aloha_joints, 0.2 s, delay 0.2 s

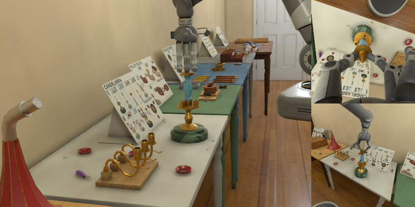R joints 9 21 11 93 -26 78 -141, 610 2 1124, 0 0 -100, -54 84 0, 22, tips 0 -25 175, 30 114 165, 0 21 178, -30 114 166. Torso joints 792. Base. Camera -290 1431 1374, 59 -78 -24, -80 -59 -5
[0.153, 0.369, 0.196, 1.627, -0.458, 1.362, -2.462, 0.14, 0.000, -0.025, 0.175, 0.030, 0.114, 0.165, 0.000, 0.021, 0.178, -0.030, 0.114, 0.166, 0.792, 0.000, 0.000, 0.000]

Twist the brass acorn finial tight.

[0.060, 0.367, 0.081, 1.622, -0.414, 1.362, -1.769, 0.05, 0.000, -0.013, 0.172, 0.030, 0.101, 0.174, 0.000, 0.003, 0.171, -0.030, 0.107, 0.170, 0.792, 0.000, 0.000, 0.000]
